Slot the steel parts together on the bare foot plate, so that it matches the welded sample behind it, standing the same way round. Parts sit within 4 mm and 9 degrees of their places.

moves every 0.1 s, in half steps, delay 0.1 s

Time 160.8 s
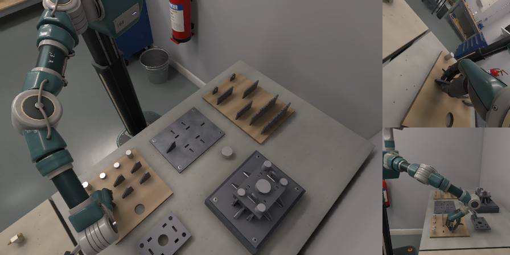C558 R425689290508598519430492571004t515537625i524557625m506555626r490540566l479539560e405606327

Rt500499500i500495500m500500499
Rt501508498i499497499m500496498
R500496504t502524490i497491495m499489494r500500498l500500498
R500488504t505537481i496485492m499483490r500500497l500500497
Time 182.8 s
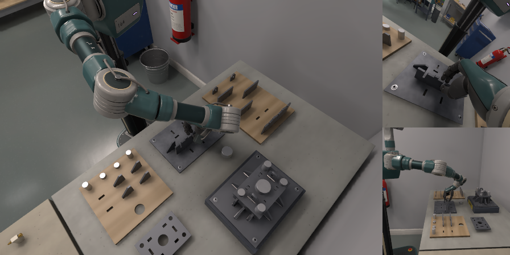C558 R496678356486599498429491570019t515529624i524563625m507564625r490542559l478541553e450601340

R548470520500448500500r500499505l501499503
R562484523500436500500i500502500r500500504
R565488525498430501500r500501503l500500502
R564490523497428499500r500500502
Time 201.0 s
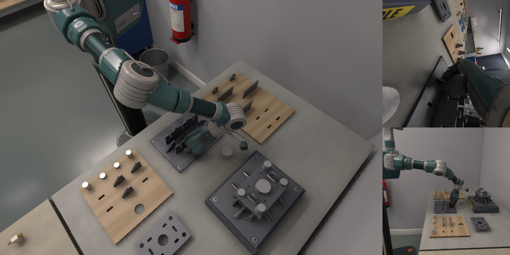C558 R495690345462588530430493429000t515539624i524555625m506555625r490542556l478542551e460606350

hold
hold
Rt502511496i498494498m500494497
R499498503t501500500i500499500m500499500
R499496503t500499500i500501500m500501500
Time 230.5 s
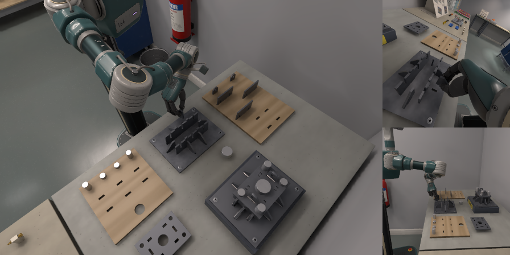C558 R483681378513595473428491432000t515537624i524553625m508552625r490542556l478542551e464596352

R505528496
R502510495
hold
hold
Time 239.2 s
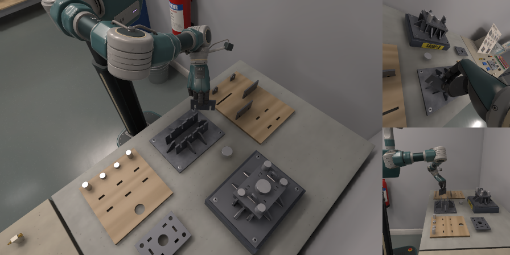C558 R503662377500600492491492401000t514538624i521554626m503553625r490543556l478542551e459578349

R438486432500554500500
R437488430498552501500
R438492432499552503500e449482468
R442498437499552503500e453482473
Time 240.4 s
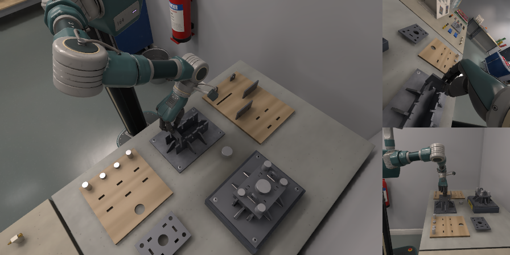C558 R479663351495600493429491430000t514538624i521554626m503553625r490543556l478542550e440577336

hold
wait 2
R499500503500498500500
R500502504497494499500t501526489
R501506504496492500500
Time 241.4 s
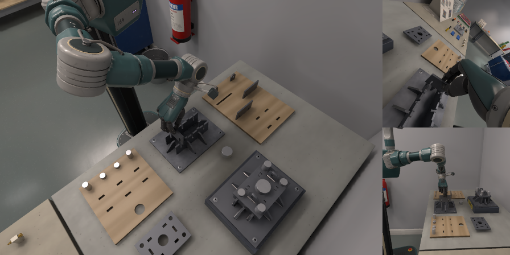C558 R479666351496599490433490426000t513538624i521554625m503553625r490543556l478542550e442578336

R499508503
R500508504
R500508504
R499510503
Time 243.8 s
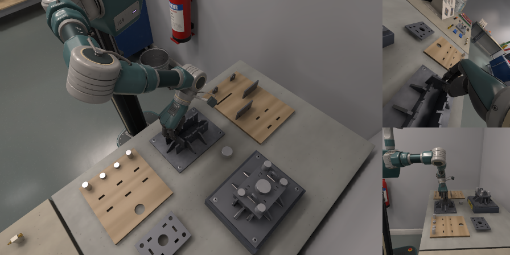C558 R479675350496599489433490426000t512538624i521554625m501553625r490543556l478542550e444584337

hold
Rt504526488
R497498503500508500500
R497496503500514500500
R499496503500518500500t503526488i499485493m504486491
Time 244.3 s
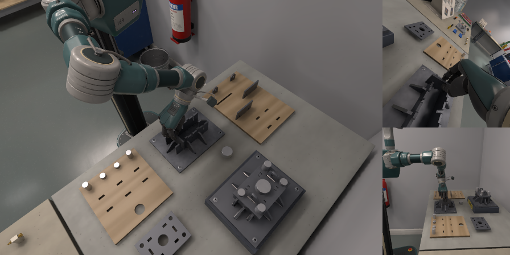C558 R479675351496599490431490428000t512538624i521554626m501553625r490543556l478542550e444584337

R501496502501516502500
R499496503501512502500
R499496503500508500500t502526488m499487493
R499500503
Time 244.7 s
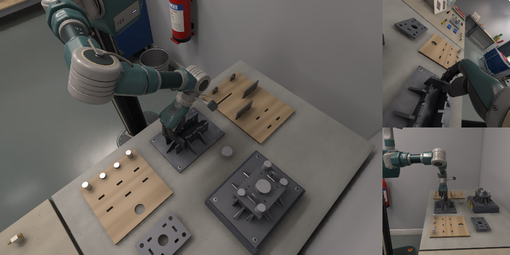C558 R479674351494599491424489435000t512538624i524552625m507555626r490543556l478542550e444585337

R501506502
R501508502m500485492
R499510503
R499516503m502484491
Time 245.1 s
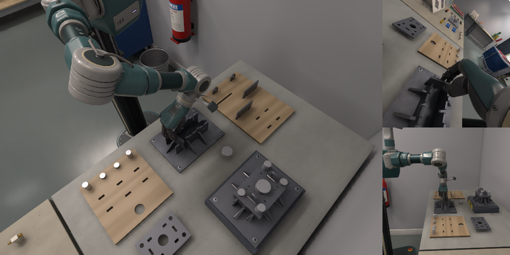C558 R479675350494599490424489436000t511539623i524552625m503555626r490543556l478542550e444586337

R498520505i496487494m503482490
R499498503500500500500
R499496503t508526489i497489495m502486493
hold
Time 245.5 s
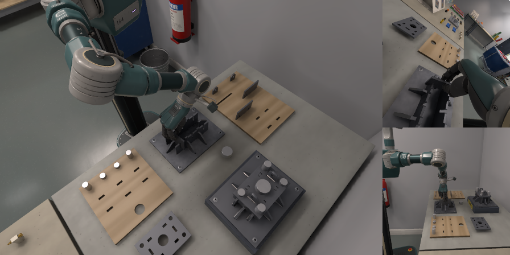C558 R479675350494599490424489436000t509539623i523551624m508554625r490543556l478542550e444586337

hold
hold
Rt508526488m498485491
hold
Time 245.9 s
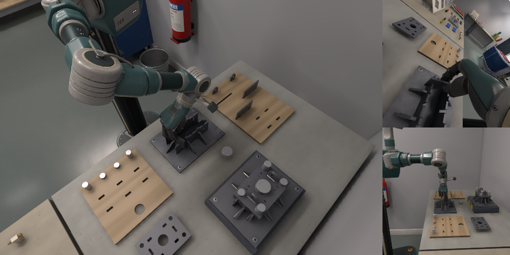C558 R479675350494599490424489436000t510539623i524551625m507555626r490543556l478542550e444586337

R498494505
R498488505
hold
hold
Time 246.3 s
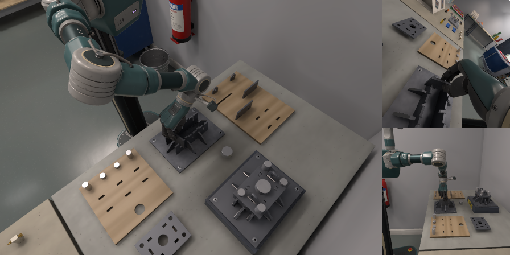C558 R479674350495599490424489436000t510538623i524551625m505555626r490543556l478542550e444585337

hold
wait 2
Rt509526489m500485492
hold
hold
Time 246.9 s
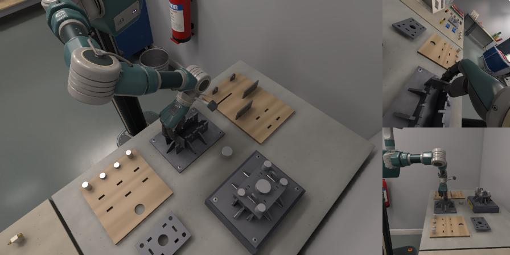C558 R479674350494599490424489436000t511538623i524551625m510554626r490543556l478542550e444585337

R501496502t508527488i497490495m495484490
hold
hold
hold
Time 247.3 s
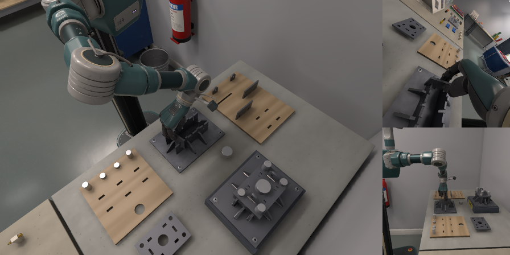C558 R479674350494599490424489436000t511538623i525551624m509554625r490543556l478542550e444585337

R499498503500504500500
R500496504500512500500t509527488i496491496m496483490
R500496504500518500500
R501496504501518502500
R499496503501516502500
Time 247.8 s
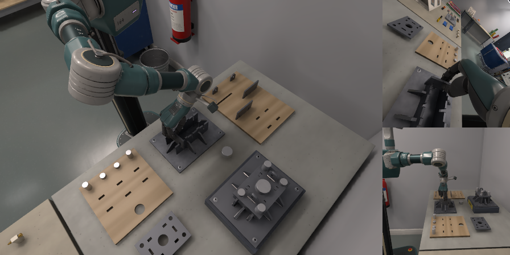C558 R479674351493599491419489443000t512539623i523552625m508554625r490543556l478542550e444586337

R501496502500512500500
R499496503500508500500
R500502504
R500506504
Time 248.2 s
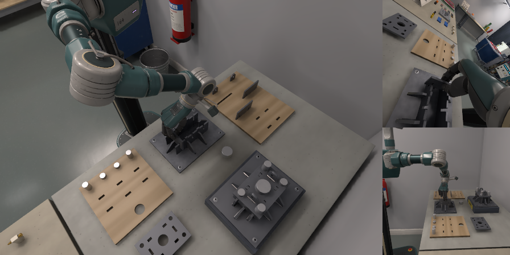C558 R479673350492599491415489449000t512539623i523552625m508554626r490543556l478542550e444586337

R500510504
R499510503
R499510503
R501508504
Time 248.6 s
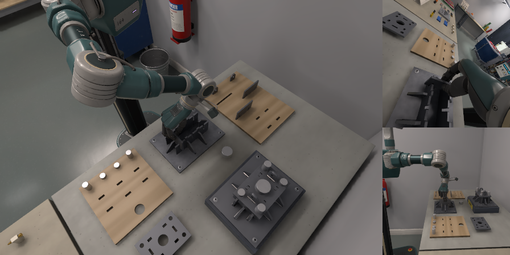C558 R479676350492599492415489449000t511539623i523552625m508554626r490543556l478542550e445588337

R500512504
R499514503
R498516505
R497518503
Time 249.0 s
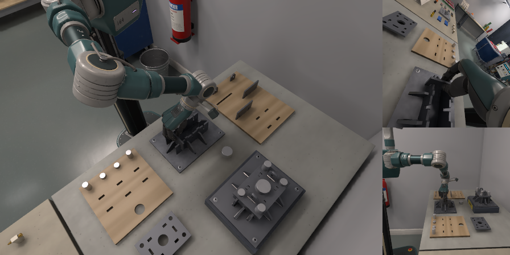C558 R479678350492599492415489449000t511539623i523552625m508555626r490543556l478542550e445589337

R500510504
R500508504
R500508504
R499508503
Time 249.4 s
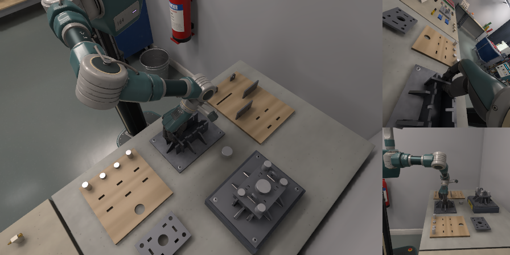C558 R479680350492599492415489449000t512539623i523552625m508555626r490543556l478542550e446591338

R499508503
R501508502t509526489i499491497
hold
hold
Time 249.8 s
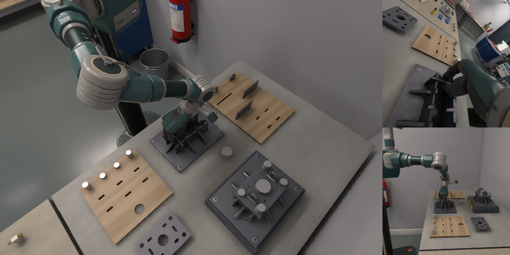C558 R479681350492599491415489449000t512539623i524552625m508555625r490543556l478542550e446591338

Ri498493497
hold
R500508504t507523491i498494498m497485492
Rt503510497i499498499m498494497
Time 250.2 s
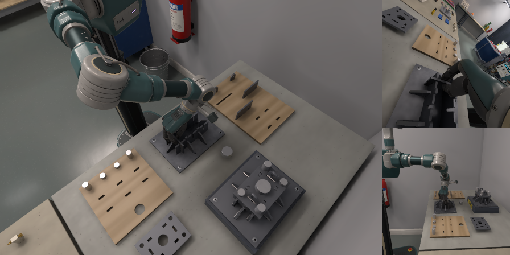C558 R479681350492599491415488449000t512539624i525552625m509555625r490543556l478542550e446591338

R499506503t500499500i500500499m499500500
Rt500499500i500501500m499501500
R499502503t500498500i500501500m500501500
R500494504t501498500i500502500m500502501
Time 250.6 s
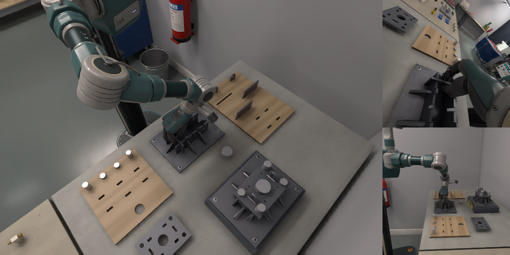C558 R479681350492599491415489449004t511536624i525554625m508556624r490543556l478542550e446591338

R500482504t501496500i500505500m500505501
R513470512500490500500t502491500i500511500m500510500r500499502l500499501
R530460523500476500500t502492500i499511500m499510499r500498506l501498505
R551464534500462500500t502495500m499506500r500498504l501497505
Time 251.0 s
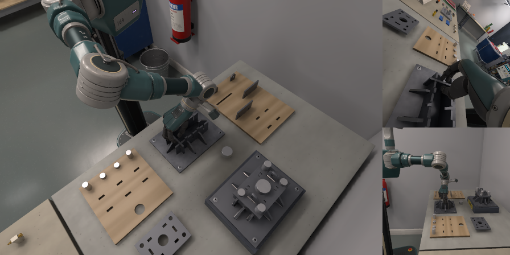C558 R482677352492599491419489443021t513529624i525564625m507566625r490542558l478541552e448588339

R564474540500452500500m499501500r500499506l501499505
R570484544500448500500r500499505l500500504
R571488546502446499500
R571492546502446499500l500500502
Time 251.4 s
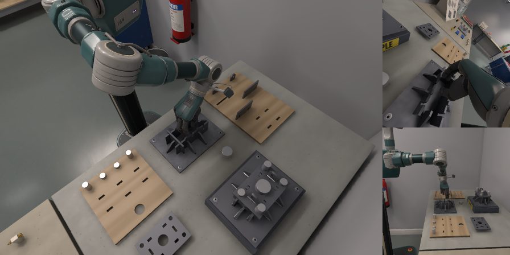C558 R496673360496599490443489419025t514527624i524567625m507567625r490540565l479539558e457585346

R572496543499446498500r500500501
R572498543499446498500
R572498543502446499500t501500500
R573500545502446499500e525504527
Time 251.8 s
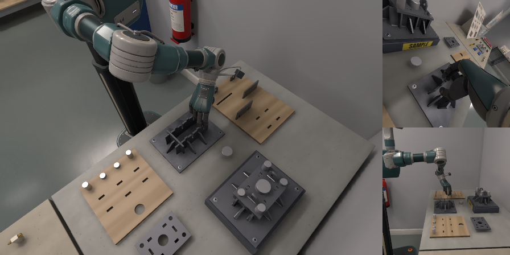C558 R511672368499599490477490403025t514527624i524567625m507567625r490540566l479539559e464584353

R570502544500446500500e521516522
R570504544500446500500e517528517
R572504543502446499500e514528514
R572508543502446499500e515518518
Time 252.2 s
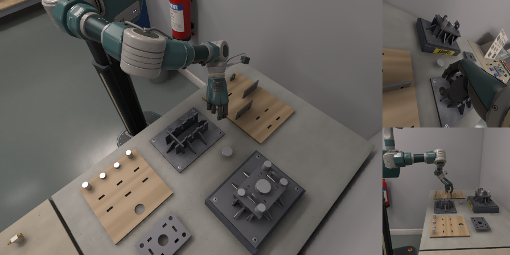C558 R526673376502600491515491402025t515527624i524567625m507567625r490540566l479539559e468588357

R572508543499446498500e515520518
R572510543499446498500e511528513
R569514542502448499500
R564518538502452499500
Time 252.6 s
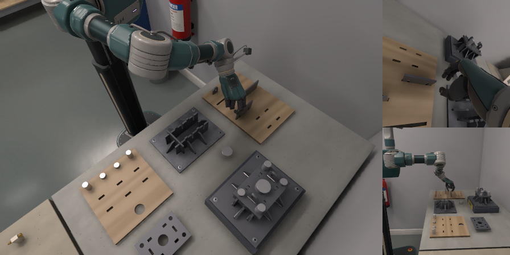C558 R541675385504600493550492414025t515527624i524567625m507567625r490540566l479539559e471592360

R555516533500458500500
R538516526500470500500
R523516517501482497500
R510512509501492497500
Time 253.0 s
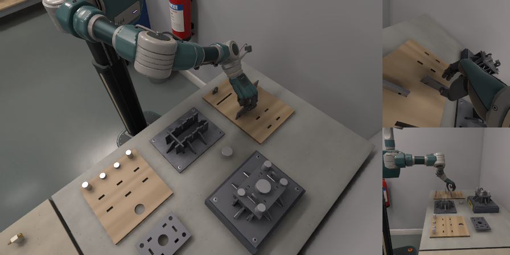C558 R550679390505600494568492427025t515527624i524567625m507567625r490540566l479539559e473594363

hold
hold
hold
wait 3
R501510502t500503500i500497500m500496500
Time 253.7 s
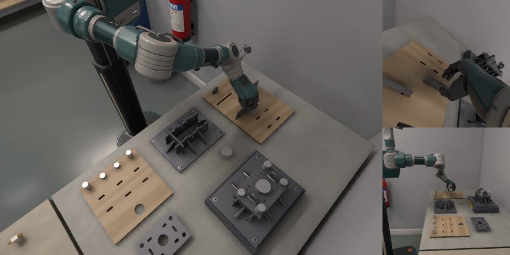C558 R550679390506600494569492428025t515527624i524567625m507567625r490540566l479539559e473594363

R500520500500498500500t500504500i500496500
R500528500i500496500m500496500
R500524500t500503500i500496500m500495500
R499516503t500503500i500496500
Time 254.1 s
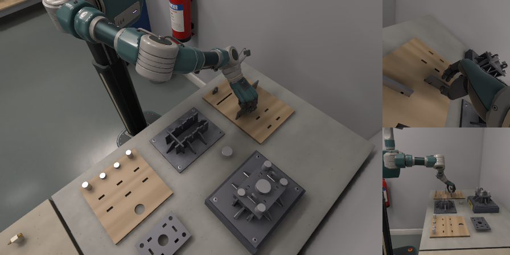C558 R550684390506600494569492429016t515531624i524562625m507562625r490540566l479539559e473597364

Rt500503500i500496500m500495500
Rt500503500i500496500m500495500
Rt500503500i500496500m500495500
Rt500503500i500495500m500495500
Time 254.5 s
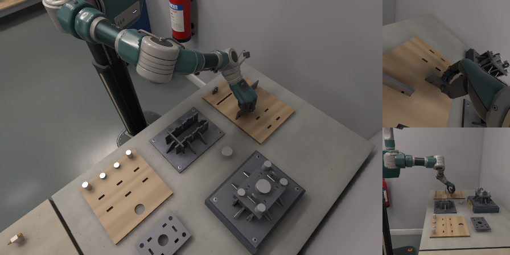C558 R550685390506600494570492429006t515535624i524557625m507555625r490540566l479539559e473598364

Rt500503500i500495500m500495500
Rt500499500i500495500m499500500
R499496503t500507498i499498499m499497498r500500499
R499490503t501516494i498495497m499494496r500500497l500500497
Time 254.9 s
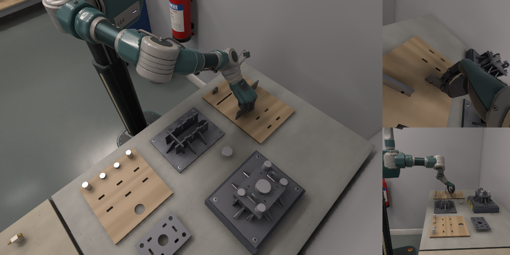C558 R550685390506600495569492429004t515535624i524553626m506553625r490540566l479539559e473598364

R499482503t502522492i497493496m500491495l501500497
R497472503500502500500i498492496r500500497
R492468501500506500500i498491496m499490495r500500497l501501498
R477464491500516500500l500500498
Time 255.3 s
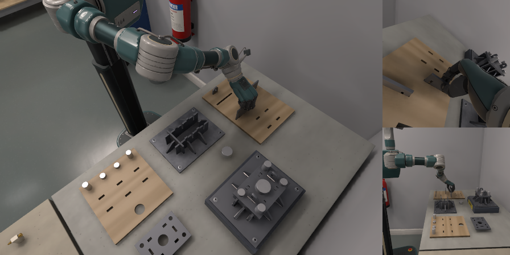C558 R550681390506600495568492427001t515537624i523554625m507553625r490540562l479540556e473595363

R461462483500528500500r500500497l500500498
R446460476500540500500l500500498
R436462473499548503500r500501497l500501498
R431464471499554503500
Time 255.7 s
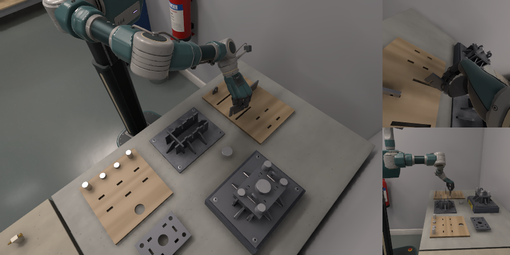C558 R542674386505600494552492415001t515537624i523554625m506553625r491540559l479540553e471592360

R430468469501554502500
R430468469500554500500r499501499l500501499
R430470467498554501500
R430472469499554503500
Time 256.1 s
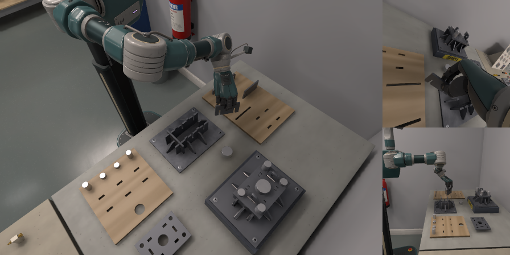C558 R526667378502600492513492401001t515537624i523554625m506553625r490542557l478541552e467588355

R430476469501554502500r500501499l500501499e478490476
R430478469501552502500e480472480
R430478469498552501500e482456486
R430480469498554501500e484448491
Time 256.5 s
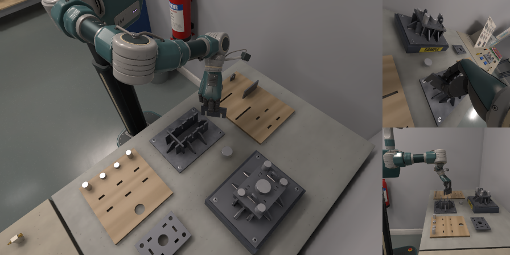C558 R512663371499600492477492403001t515537624i523554625m506553625r490542556l478542551e462583351

R428484469501554502500e477462485
R430488469501554502500e469480475
R430492469501552502500e466488472
R438500472499546503500e473486480
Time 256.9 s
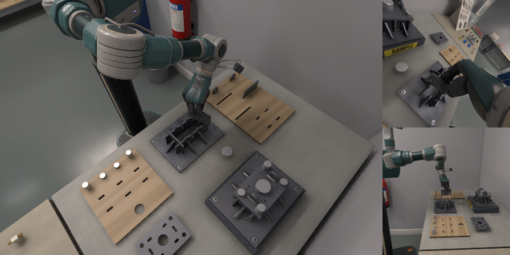C558 R498660365496600493444492418001t515537624i523554625m506553625r490542556l478542551e456578346

R449508479498538501500e479492484
R468514489500526500500e484504487
R481518494500516500500e493512492
hold
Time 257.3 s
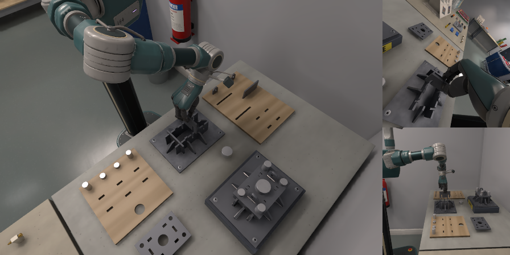C558 R490663361495600493428492431001t515537624i523554625m506553625r490542556l478542551e453577344

hold
hold
R499498503
hold
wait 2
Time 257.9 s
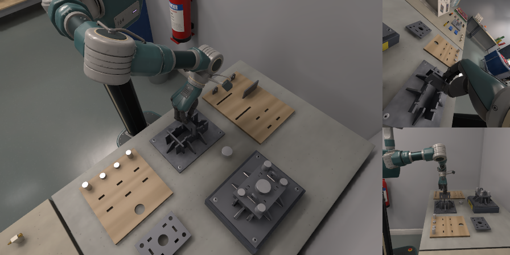C558 R490664361495600493428491431001t515537624i523554625m506553625r490542556l478542551e453578344

hold
R499500503503498501500t501519492
R498504501503494501500
R498508501503494501500
R496508501503494501500
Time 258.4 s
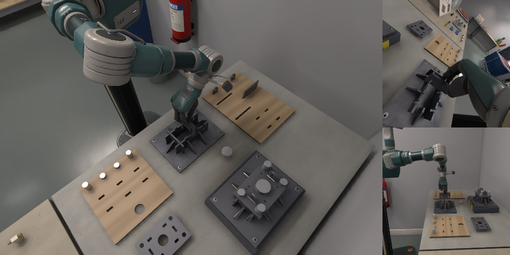C558 R490665361494600495430492429001t515538624i523554625m506553625r490542556l478542551e453578343

R499506503
R499506503502498499500
R499508503500498500500
R497508503
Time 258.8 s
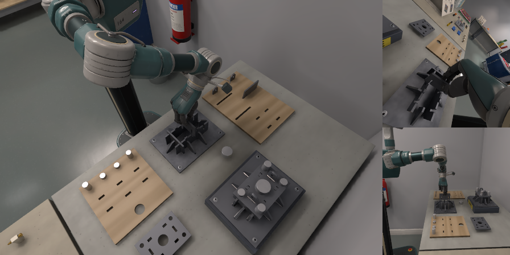C558 R490667361494600496431493428001t515538624i523554625m506553625r490542556l478542551e453579343

R499510503
R499508503
R499508503
R499508503
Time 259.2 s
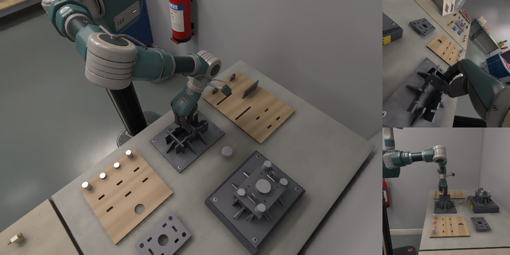C558 R489669361494600496432493427001t515538624i523554625m506553625r490542556l478542551e453581343

R499510503
R499510503
R500510504
R500508504
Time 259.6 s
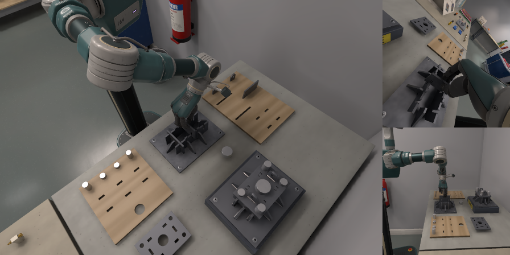C558 R489672361494600496432493427001t515538624i523554625m506553625r490542556l478542551e454582343

R499508503
R499508503
R499508503
R501508502
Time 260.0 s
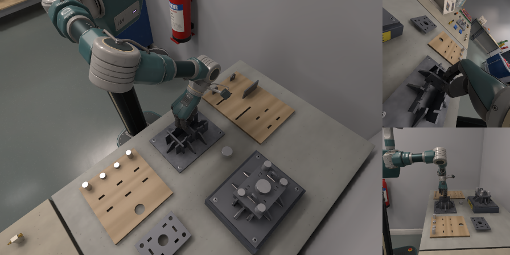C558 R489674361494600496432492427001t515538624i523554625m506553625r490542556l478542551e454584344

R501510502
R500510504
R500508504
R499508503
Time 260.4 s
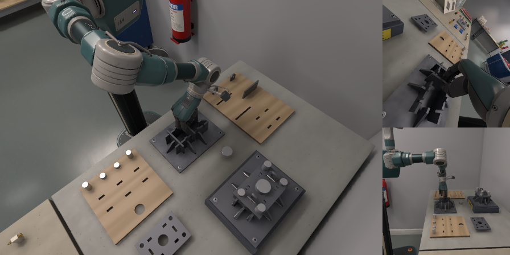C558 R489676361494600496432492427001t515538624i523554625m506553625r490542556l478542551e455585344

R499508503t500519493i499492497
R499510503
R499508503
R499508503
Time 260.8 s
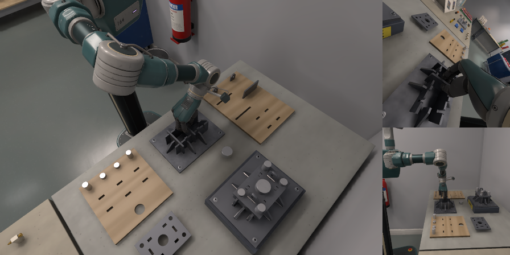C558 R489679361494600496432493427001t515538624i524554625m506553625r490542556l478542551e455587344

R499508503
R499510503
R499510503
R499508503
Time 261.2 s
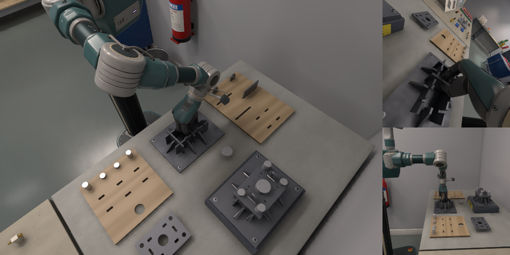C558 R489681361494600496432493427001t515537624i524554625m506553625r490542556l478542551e456588345

R499508503
R499508503
R499506503
hold
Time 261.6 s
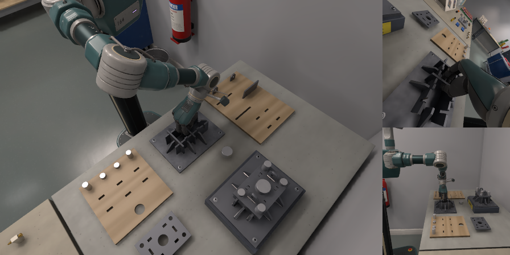C558 R489682361494600495432492427001t515538624i524554625m506553625r490542556l478542551e456589345

hold
R499502503t500510497i499496499m500495498
R499500503t501500500i500499500m500499500
Rt500499500i500501500m500501500
R499496503t500499500i500502500m500502500
R499486503t500499500i500503500m500502500
R503474507500498500500t500498500i500503500m500503500
